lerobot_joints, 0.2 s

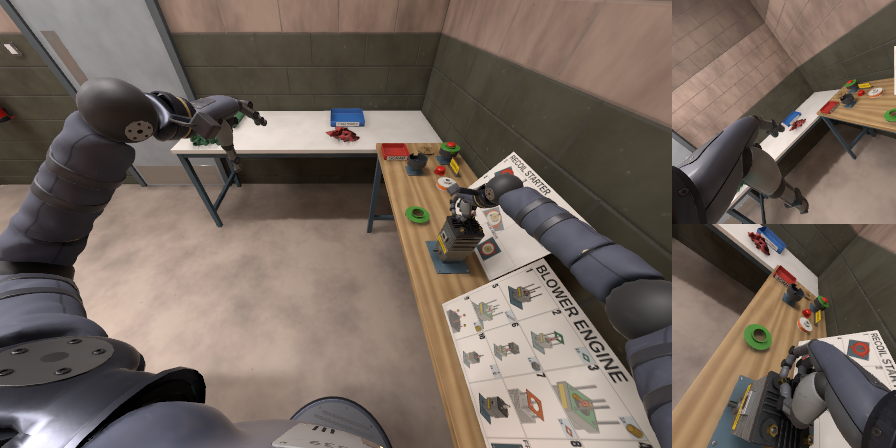R joints 72 28 -75 55 59 -52 24, 744 -215 1032, 0 0 -100, 99 13 0, 0, tips 13 36 107, 22 54 109, 6 45 69, -10 42 62, -21 41 56. L joints 37 66 -3 128 57 -77 33, 518 329 1326, 47 -4 -88, -88 8 -47, 96, tips 15 13 123, 24 -106 124, 6 -106 126, -10 -40 66, -22 -39 60. Torso joints 843. Base. Camera 127 22 1555, 66 19 -72, 27 -96 0
{"right_j1.pos": 71.9, "right_j2.pos": 27.8, "right_j3.pos": -75.1, "right_j4.pos": 55.4, "right_j5.pos": 59.1, "right_j6.pos": -51.7, "right_j7.pos": 23.9, "right_grip.pos": 0, "right_thumb_x.pos": 13.4, "right_thumb_y.pos": 35.9, "right_thumb_z.pos": 106.9, "right_index_x.pos": 22.2, "right_index_y.pos": 54.4, "right_index_z.pos": 108.9, "right_middle_x.pos": 6.1, "right_middle_y.pos": 44.9, "right_middle_z.pos": 68.9, "right_ring_x.pos": -10.1, "right_ring_y.pos": 42.3, "right_ring_z.pos": 61.6, "right_little_x.pos": -21.5, "right_little_y.pos": 41.3, "right_little_z.pos": 55.9, "left_j1.pos": 37.0, "left_j2.pos": 66.2, "left_j3.pos": -3.0, "left_j4.pos": 127.9, "left_j5.pos": 56.8, "left_j6.pos": -76.8, "left_j7.pos": 33.2, "left_grip.pos": 100, "left_thumb_x.pos": 14.8, "left_thumb_y.pos": 12.7, "left_thumb_z.pos": 122.8, "left_index_x.pos": 23.9, "left_index_y.pos": -106.0, "left_index_z.pos": 124.2, "left_middle_x.pos": 6.4, "left_middle_y.pos": -105.9, "left_middle_z.pos": 125.7, "left_ring_x.pos": -9.7, "left_ring_y.pos": -40.2, "left_ring_z.pos": 66.1, "left_little_x.pos": -21.6, "left_little_y.pos": -39.0, "left_little_z.pos": 59.6, "t1.pos": 843.2, "forward.pos": 0.0, "left.pos": 0.0, "turn_left.pos": 0.0}

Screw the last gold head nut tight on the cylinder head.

{"right_j1.pos": 71.9, "right_j2.pos": 27.9, "right_j3.pos": -75.1, "right_j4.pos": 55.7, "right_j5.pos": 59.0, "right_j6.pos": -51.7, "right_j7.pos": 24.1, "right_grip.pos": 0, "right_thumb_x.pos": 19.4, "right_thumb_y.pos": 40.9, "right_thumb_z.pos": 104.0, "right_index_x.pos": 20.2, "right_index_y.pos": 48.8, "right_index_z.pos": 104.7, "right_middle_x.pos": 6.1, "right_middle_y.pos": 44.9, "right_middle_z.pos": 69.0, "right_ring_x.pos": -10.2, "right_ring_y.pos": 42.2, "right_ring_z.pos": 60.8, "right_little_x.pos": -21.1, "right_little_y.pos": 41.3, "right_little_z.pos": 56.0, "left_j1.pos": 36.9, "left_j2.pos": 66.2, "left_j3.pos": -2.9, "left_j4.pos": 127.9, "left_j5.pos": 56.8, "left_j6.pos": -76.7, "left_j7.pos": 33.2, "left_grip.pos": 100, "left_thumb_x.pos": 14.8, "left_thumb_y.pos": 12.8, "left_thumb_z.pos": 123.1, "left_index_x.pos": 23.8, "left_index_y.pos": -106.3, "left_index_z.pos": 124.2, "left_middle_x.pos": 6.4, "left_middle_y.pos": -105.7, "left_middle_z.pos": 125.6, "left_ring_x.pos": -9.8, "left_ring_y.pos": -40.3, "left_ring_z.pos": 65.4, "left_little_x.pos": -20.6, "left_little_y.pos": -39.1, "left_little_z.pos": 59.1, "t1.pos": 843.2, "forward.pos": 0.0, "left.pos": 0.0, "turn_left.pos": 0.0}
